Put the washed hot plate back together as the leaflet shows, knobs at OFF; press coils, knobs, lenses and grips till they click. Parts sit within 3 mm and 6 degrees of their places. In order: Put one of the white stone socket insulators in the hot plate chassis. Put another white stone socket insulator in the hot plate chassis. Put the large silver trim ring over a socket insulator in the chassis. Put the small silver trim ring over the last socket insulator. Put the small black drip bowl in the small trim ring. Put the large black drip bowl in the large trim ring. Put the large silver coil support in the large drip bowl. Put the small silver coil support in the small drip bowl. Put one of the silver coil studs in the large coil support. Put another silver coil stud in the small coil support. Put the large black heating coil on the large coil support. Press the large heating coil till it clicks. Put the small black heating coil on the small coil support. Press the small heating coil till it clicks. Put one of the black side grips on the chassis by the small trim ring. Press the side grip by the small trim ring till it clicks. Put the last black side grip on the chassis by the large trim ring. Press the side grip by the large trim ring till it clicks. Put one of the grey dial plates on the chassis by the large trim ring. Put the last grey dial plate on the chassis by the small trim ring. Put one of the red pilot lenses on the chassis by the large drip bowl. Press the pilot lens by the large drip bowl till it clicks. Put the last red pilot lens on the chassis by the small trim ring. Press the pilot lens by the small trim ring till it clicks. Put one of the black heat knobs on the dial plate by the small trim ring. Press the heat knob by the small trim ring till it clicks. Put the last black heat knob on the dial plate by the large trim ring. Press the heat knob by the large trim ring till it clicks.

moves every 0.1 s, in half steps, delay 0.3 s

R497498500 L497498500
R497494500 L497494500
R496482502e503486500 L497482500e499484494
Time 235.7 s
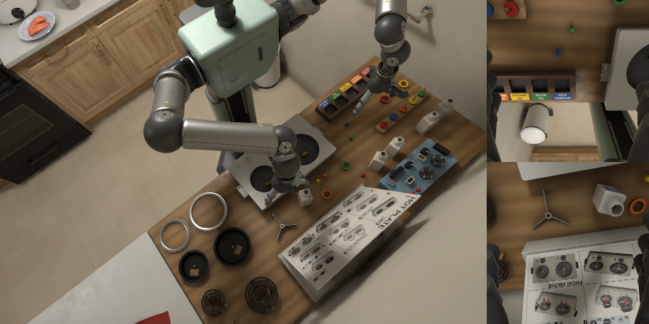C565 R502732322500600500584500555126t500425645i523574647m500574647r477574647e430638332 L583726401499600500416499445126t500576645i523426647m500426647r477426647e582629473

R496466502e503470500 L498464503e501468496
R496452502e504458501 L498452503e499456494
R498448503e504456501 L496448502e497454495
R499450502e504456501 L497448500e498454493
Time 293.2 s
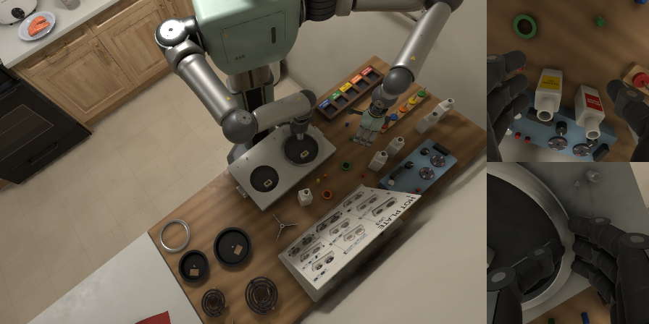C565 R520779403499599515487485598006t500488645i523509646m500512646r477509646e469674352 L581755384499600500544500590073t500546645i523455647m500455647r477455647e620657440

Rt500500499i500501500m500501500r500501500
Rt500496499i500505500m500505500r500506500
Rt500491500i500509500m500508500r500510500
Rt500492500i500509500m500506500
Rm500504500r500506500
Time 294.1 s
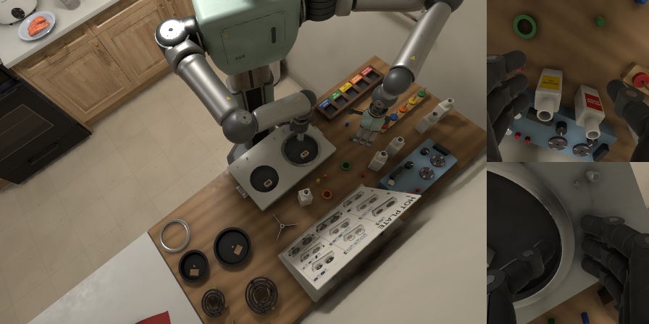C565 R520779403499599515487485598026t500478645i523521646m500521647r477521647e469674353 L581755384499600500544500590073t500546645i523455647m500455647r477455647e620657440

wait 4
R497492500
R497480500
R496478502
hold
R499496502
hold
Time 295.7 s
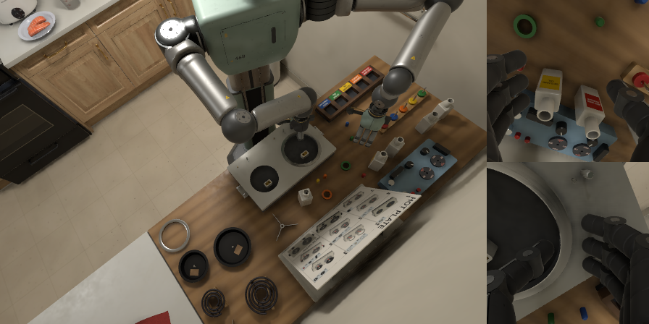C565 R520776403499599515487485598026t500478645i523521646m500521647r477521647e468672352 L581755384499600500544500590073t500546645i523455647m500455647r477455647e620657440

R399512421496534505500e400490459
R399514421496534505500
R403512423496534505500
R404512422496534505500
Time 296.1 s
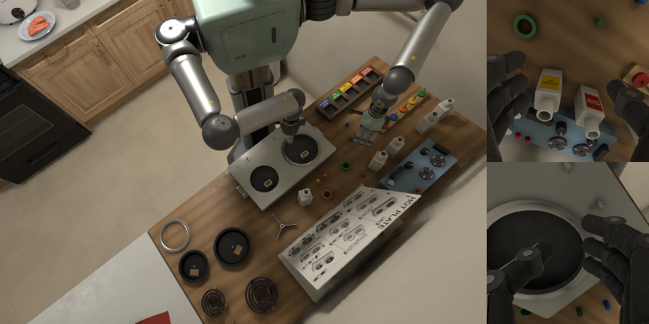C565 R504768390499599513508487599026t500478645i523521646m500521647r477521647e447665341 L581755384499600500544500590073t500546645i523455647m500455647r477455647e620657440

R402512421496534505500 L498498503
R404512422495534503500e394488498
R402512421495534503500
R401512419495534503500
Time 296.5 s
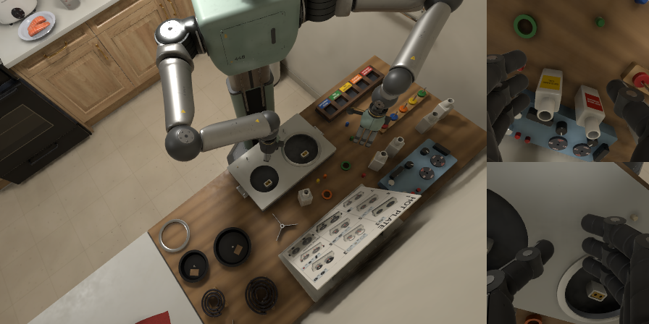C565 R483771372499599511534490594026t500478645i523521646m500521647r477521647e422664336 L581755384499600500544500590073t500546645i523455647m500455647r477455647e620657440

R399512418495534503500
R401512419495534503500
R404512422496534502500e418490527
R403512419496534502500
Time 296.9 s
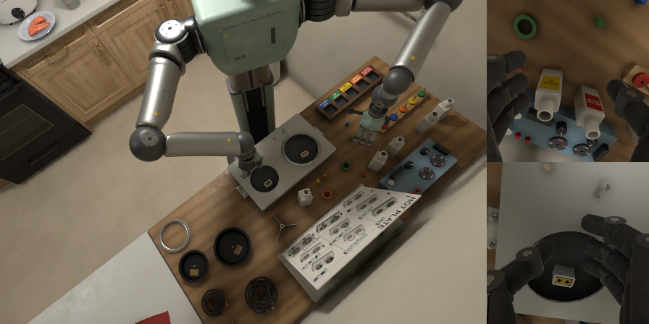C565 R465773357499600508554494584026t500478645i523521646m500521647r477521647e404662338 L581755384499600500544500590073t500546645i523455647m500455647r477455647e620657440

R402512421495534503500
R404512422495534503500
R405512420496534502500e444514532
R403512419496534502500
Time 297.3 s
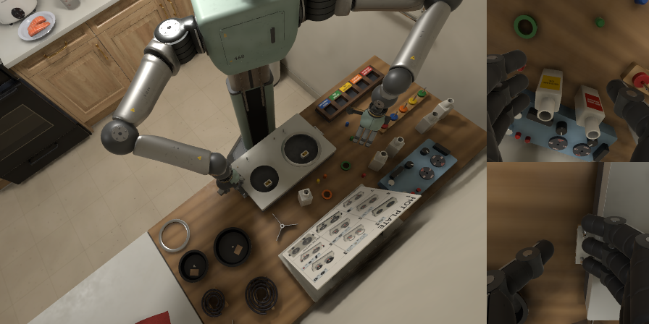C565 R444776339499600505574497568026t500478645i523521646m500521647r477521647e385661344 L580754384499600500544500590073t500546645i523455647m500455647r477455647e620657440

R404512422496534502500
R403510419494536501500
R403512419494534501500
R408514423494532501500
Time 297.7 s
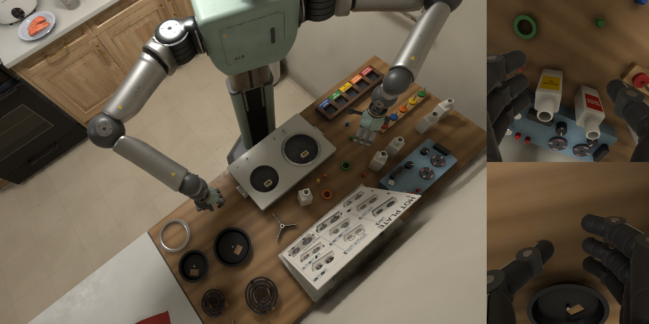C565 R421779319498600503590500544026t500478645i523521646m500521647r477521647e372663351 L580754384500600500544500590073t500546645i523455647m500455647r477455647e620657440

R431526443494526501500
R457536464496518502500
R481526485497510500500
Re509502492
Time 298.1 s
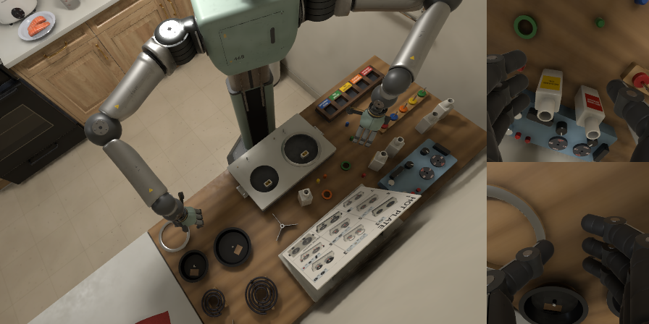C565 R403782303499600500597501522026t500478645i523521646m500521647r477521647e370665353 L580754384500600500544500590073t500546645i523455647m500455647r477455647e620657440

hold
hold
R500514500500500503500
R502530497
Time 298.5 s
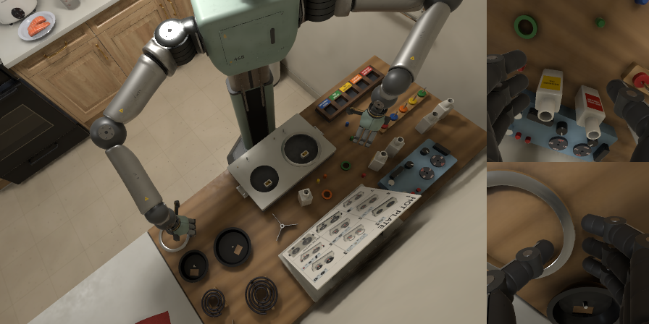C565 R397787298499600499599501514026t500478645i523521646m500521647r477521647e372668352 L580755384500600500544500590073t500546645i523455647m500455647r477455647e620657440

R502532497
R501524498
R500520503
R500518503
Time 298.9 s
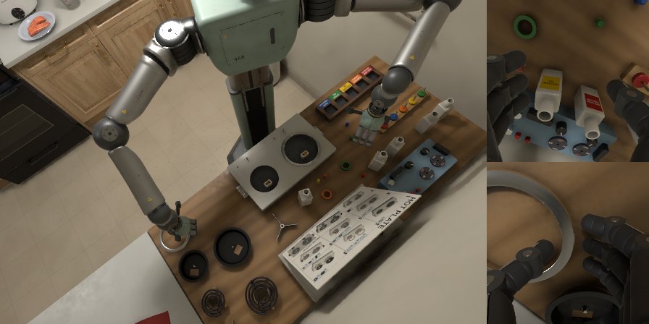C565 R397792298497600499599503514026t500478645i523521646m500521647r477521647e375671350 L580754384500600500544500590073t500546645i523455647m500455647r477455647e620657440

hold
R500502503
hold
R499502502
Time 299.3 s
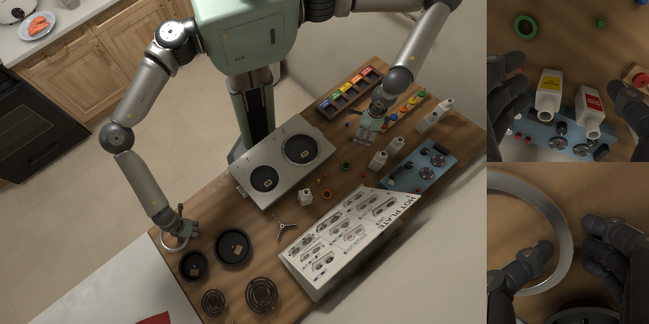C565 R397796297498600499599503514026t500478645i523521646m500521647r477521647e376673350 L580754384500600500544500590073t500546645i523455647m500455647r477455647e620657440

Rt500501500i500499500m500499500r500499500
Rt500504500i500496500m500496500r500495500
hold
Rt500504500i500496500m500496500
Rt500504500i500496500m500496500r500495500
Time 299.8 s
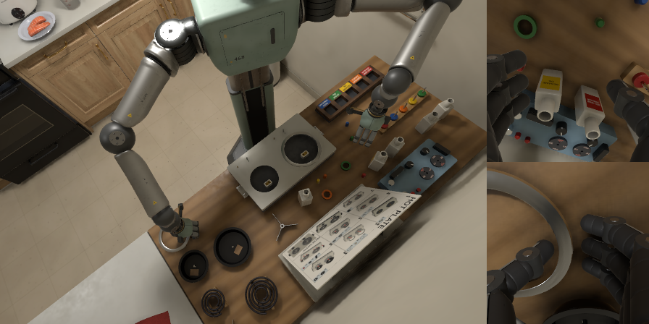C565 R398796297498600499599502514024t500478645i523520646m500520646r477520646e376673350 L580754384499600500544500590073t500546645i523455647m500455647r477455647e620657440

Rt500504500i500496500m500496500
Rt500504500i500496500m500496500r500496500
Rt500504500i500496500m500496500r500495500
Rt500504500i500496500m500496500
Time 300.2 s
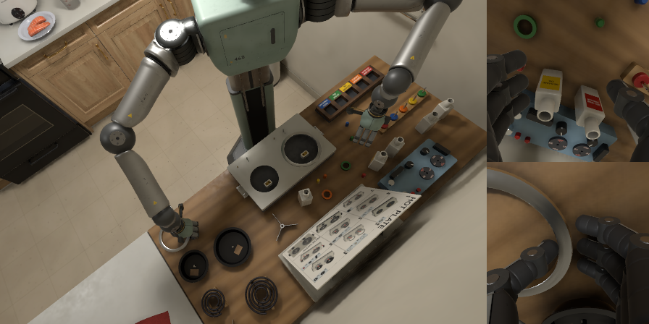C565 R398796297498600499599502514014t500483645i523515646m500515646r477514646e377673350 L581754384499600500544500590073t500546645i523455647m500455647r477455647e620657440

Rt500499500i500496500m500501500r500495500
Ri500496500r500495500
Ri500496500r500499500
Rt500512495i500496498m500495498r500496498
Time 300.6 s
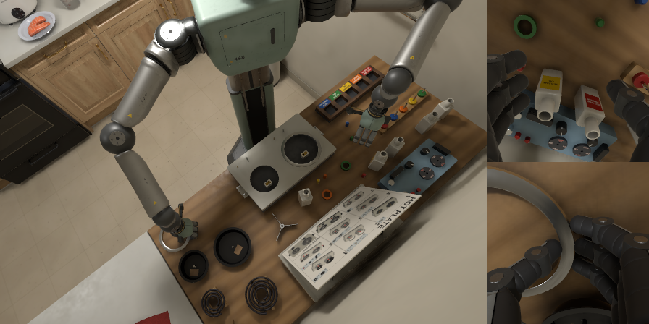C565 R398796297498600499599502514010t500485645i523511646m500513646r477509647e377673350 L581754384499600500544500590073t500546645i523455647m500455647r477455647e620657440

Rt500524489i500492496m500488496r500491496
Rt500531483i500487494m500484494r500486493
Rt500528484i500486493r500485493
Ri500485493m500484493
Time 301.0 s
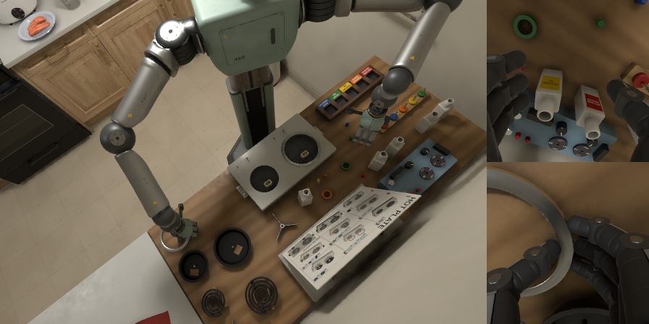C565 R398796297498600499599502514009t500486644i523509646m500512646r477508646e377673350 L581754384499600500544500590073t500546645i523455647m500455647r477455647e620657440

Rr500484492
Rt500526485
R498498503
R498490503
R499478504
R508454509500494500500
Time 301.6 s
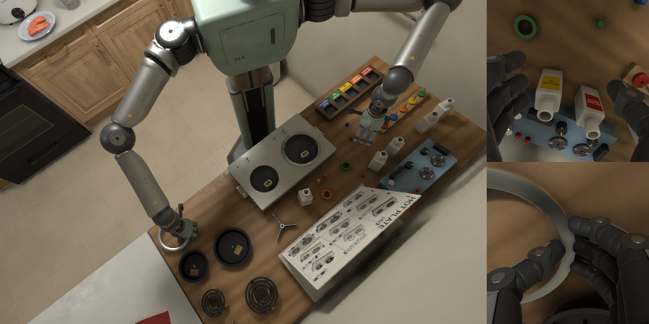C565 R397796297498600499599502514006t500489644i523509646m500512646r477508646e376673350 L580754384500600500544500590073t500546645i523455647m500455647r477455647e620657440

R521436519500488500500
R545446540500478500500
R569468562501468498500e494476501
R584478571501464498500e502482497
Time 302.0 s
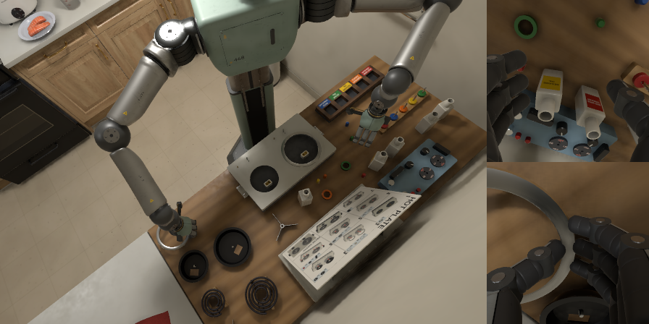C565 R399787299498600499598502518006t500489644i523509646m500512646r477508646e372668351 L580754384500600500544500590073t500546645i523455647m500455647r477455647e620657440

R582480567501466498500e507488495
R582480570501466498500e512494491
R582480570501464498500e522492485
R581480569501464498500e528490481
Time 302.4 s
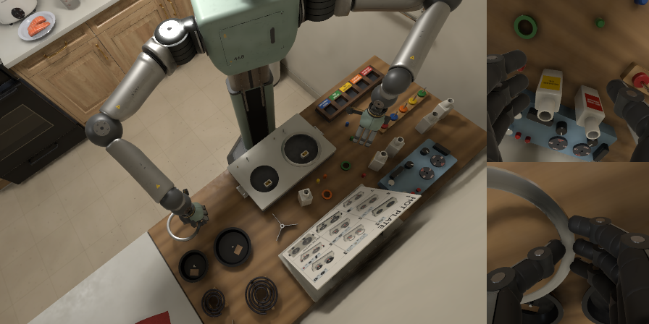C565 R416782313499600499591502542006t500489644i523509646m500512646r477508646e371664352 L580754384500600500544500590073t500546645i523455647m500455647r477455647e620657440

R582480570501464498500
R581480569501466498500
R582478570501466498500
R579480567501466498500
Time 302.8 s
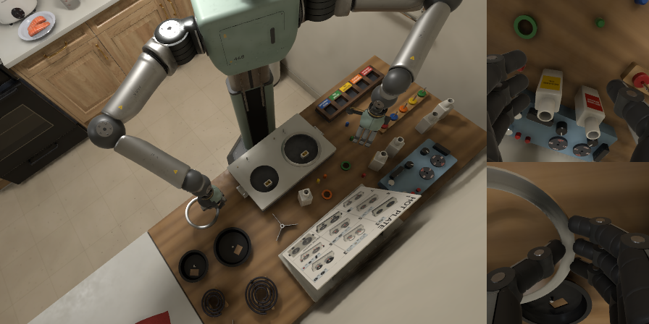C565 R433778327500600499577501564006t500489644i523509646m500512646r477508646e376662348 L580754384500600500544500590073t500546645i523455647m500455647r477455647e620657440

R580480570501464498500e568492469
R580480570501464498500t500525486m500483492
R579478567501466498500
R579480567503466500500
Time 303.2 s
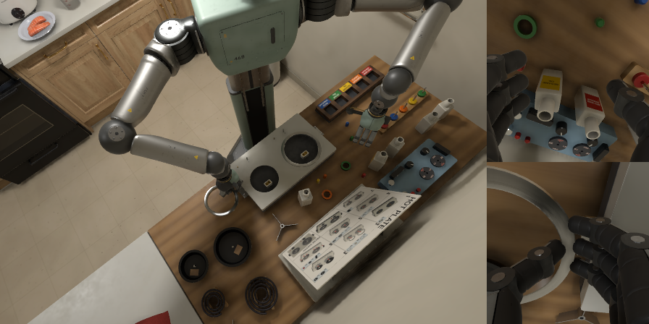C565 R451774342501600500557499582006t500489644i523509646m500512646r477508646e388662343 L580754384500600500544500590073t500546645i523455647m500455647r477455647e620657440

R581478569503464500500
R581478569501466498500
R576484565501468498500e597494490
R559504551500472500500e585504496
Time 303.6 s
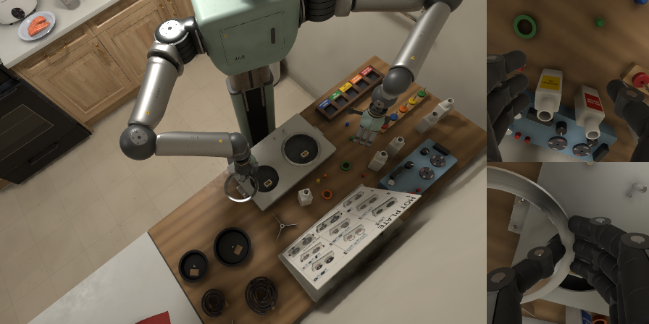C565 R469769357501600502534498594006t500489644i523509646m500512646r477507646e406662337 L581754384500600500544500590073t500546645i523455647m500455647r477455647e620657440

R535522530500480500500
R515522517
hold
hold
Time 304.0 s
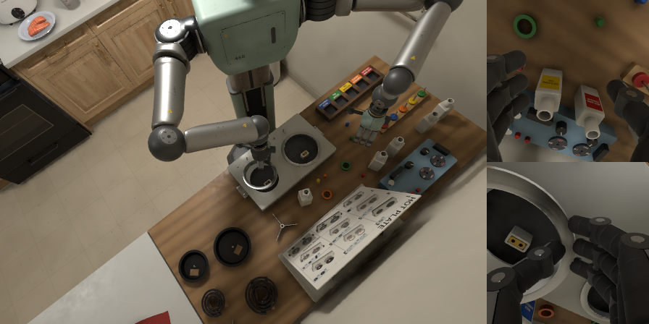C565 R483770368501600502514498599006t500489644i523509646m500512646r477507646e423663336 L581755384499600500544500590073t500546645i523455647m500455647r477455647e620657440

hold
R498506499508498499500
R499514494515498497500
R498518493518500496500
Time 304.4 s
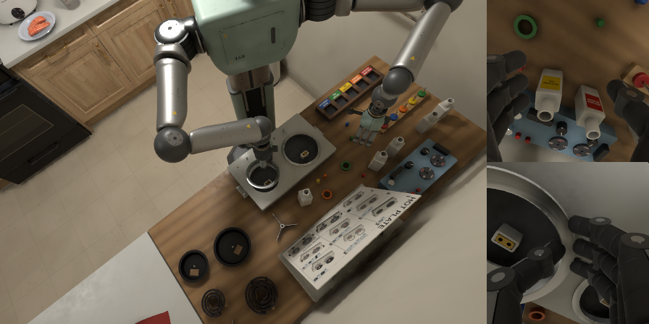C565 R483771368501600503513497599006t500489644i523509646m500512646r477507646e424664337 L580754384500600500544500590073t500546645i523455647m500455647r477455647e620657440

R497516495518500496500
R497508498512500497500
hold
hold
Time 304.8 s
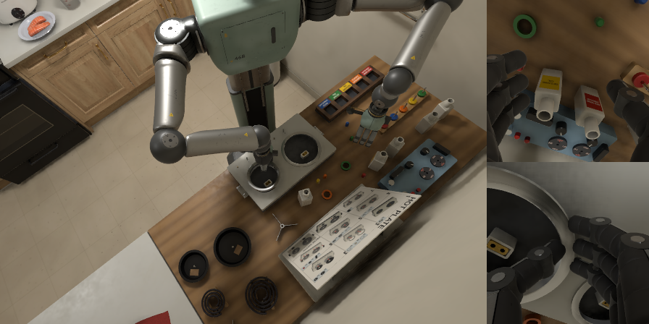C565 R483775367503599515512485598006t500489644i523509646m500512646r477507646e419667337 L581755384499600500544500590073t500546645i523455647m500455647r477455647e620657440

hold
hold
hold
R496500502t500524487i500484492m500482491
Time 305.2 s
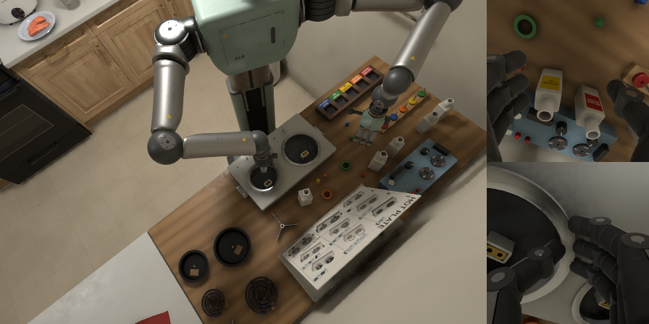C565 R483775367504598517512482598006t500489644i523509646m500512646r477507646e418668337 L581755384499600500544500590073t500546645i523455647m500455647r477455647e620657440

hold
hold
hold
R499502502499500502500
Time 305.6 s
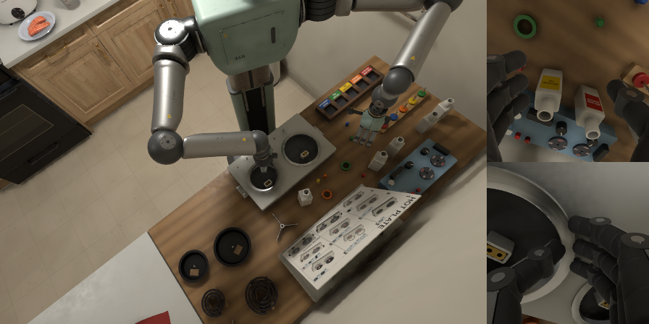C565 R483775367504598517512482598005t500488644i523509646m500512646r477507646e418668337 L581755384499600500544500590073t500546645i523455647m500455647r477455647e620657440

R499506502
R499512502499500502500
R497514500
R497514500
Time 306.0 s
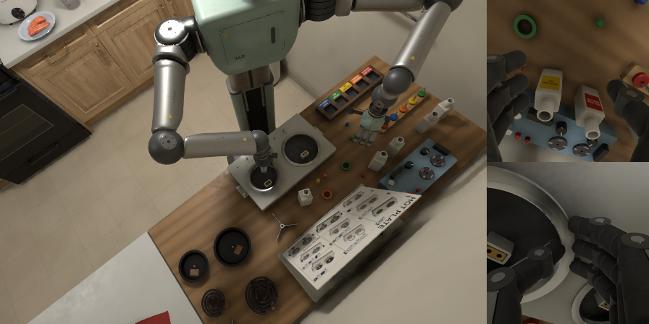C565 R483775367503599517512483598005t500488644i523509646m500511646r477507646e418668337 L581754384499600500544500590073t500546645i523455647m500455647r477455647e620657440

R497514500
hold
hold
R499498502498500499500
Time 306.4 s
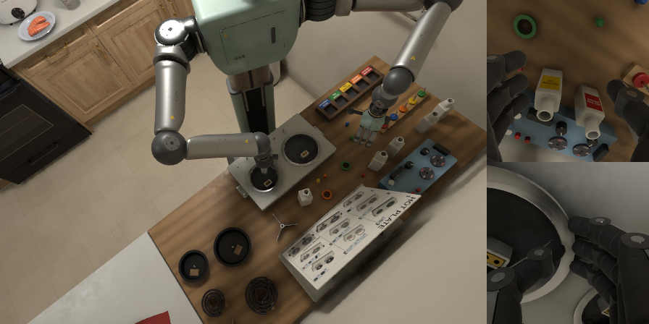C565 R483779367503599517512483598005t500488644i523509646m500511646r477507646e420670337 L581755384499600500544500590073t500546645i523455647m500455647r477455647e620657440

hold
hold
R496500502t500519491i500488495m500487494r500489495
Rt500507497i500496498m500495498r500496498
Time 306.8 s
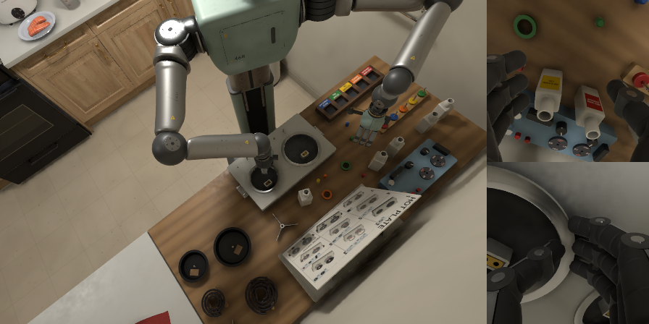C565 R483779367503599516512484598005t500488644i523509646m500511646r477507646e420671337 L581755384499600500544500590073t500546645i523455647m500455647r477455647e620657440

Rt500499500i500501500m500501500r500501500
hold
Ri500501500m500501500r500501500
Rt500500499
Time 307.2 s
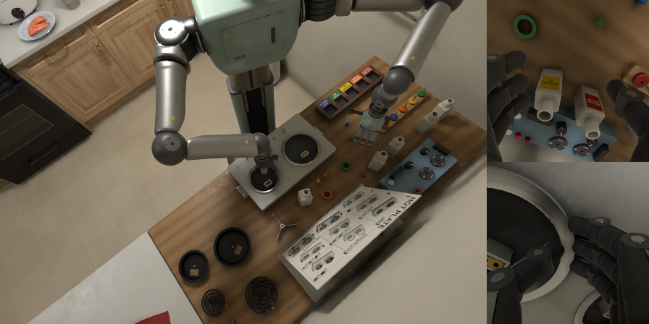C565 R483780367503599516512484598007t500487644i523510646m500512646r477508646e420671337 L581755384499600500544500590073t500546645i523455647m500455647r477455647e620657440

Rt500498500i500503500m500503500r500503500
Rt500493500i500508500m500507500r500509500
Rt500490500i500509500m500508500r500511500
Rt500494500m500505500
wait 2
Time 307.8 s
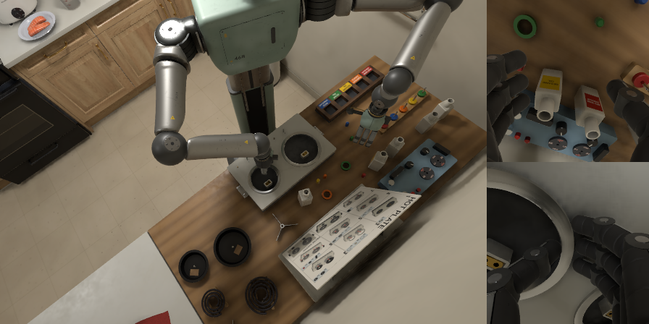C565 R483779367503599516512484598018t500482644i523516646m500518646r477514646e420671337 L581755384499600500544500590073t500546645i523455647m500455647r477455647e620657440

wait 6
R499496502
R499486502
R499476502
R496480502
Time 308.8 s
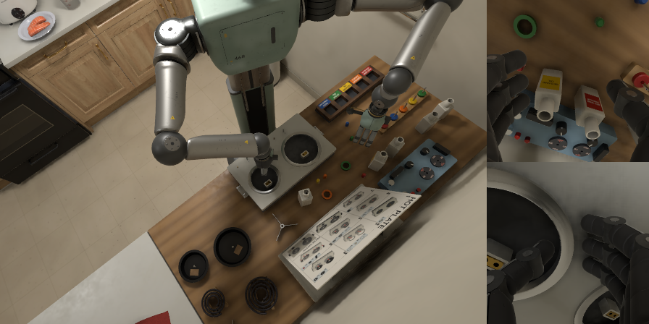C565 R483779367503599516512484598025t500478644i523521646m500521646r477521646e420671337 L581755384499600500544500590073t500546645i523455647m500455647r477455647e620657440

hold
hold
hold
R474480475496494499500t500496500i500503500m500503500r500503500
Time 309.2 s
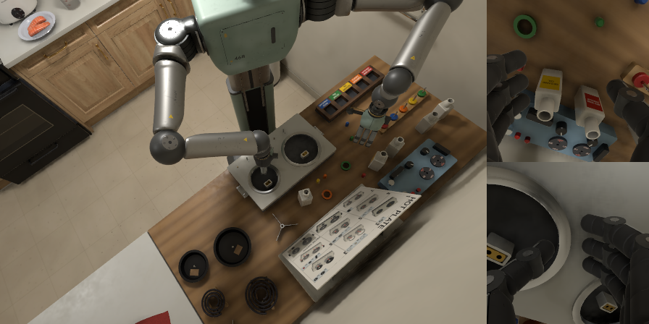C565 R483776367503599516512484598025t500478644i523521646m500521646r477521646e419669337 L581755384499600500544500590073t500546645i523455647m500455647r477455647e620657440

R447466448492488497500
R426476426489484494500
R415498418489484494500e415472512
R411508410488484496500e418478517
R412508408487482494500e420480521
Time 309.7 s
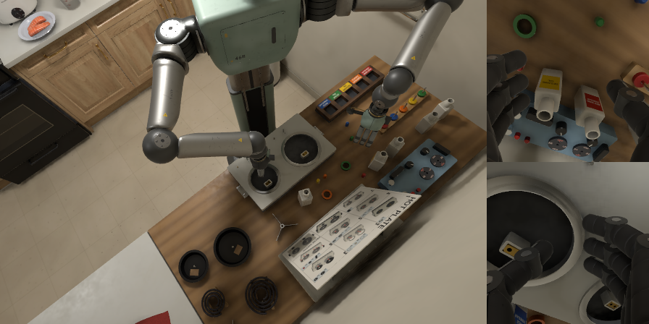C565 R476772359504599512506487599030t500475644i523523646m500523646r477523647e408663337 L581755384499600500544500590073t500546645i523455647m500455647r477455647e620657440

R414508412485482496500
R412506411485482496500e424502529 Le501506496
R414504412487482497500e428510533
R413508414487482497500e440510531
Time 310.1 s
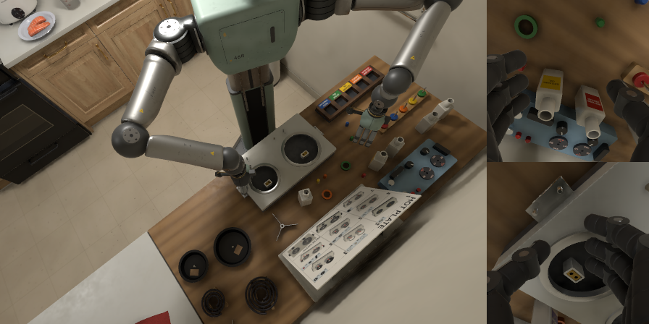C565 R457774339507600504493497600032t500474644i523523646m500524646r477524647e390659342 L580755384499600500544500590073t500546645i523455647m500455647r477455647e620657440

R412508408487482497500e449508529
R412508408486482499500e455512528
R414508409486482499500e467510522
R415506410486482499500
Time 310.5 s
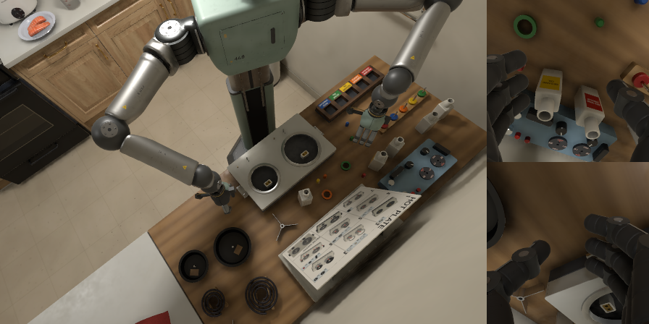C565 R439775319509599495480506598032t500474644i523523646m500524646r477524647e376660349 L580754384499600500544500590073t500546645i523455647m500455647r477455647e620657440

R414506409484482498500
R413508414486484499500
R412506408484484500500
R418508413484484500500
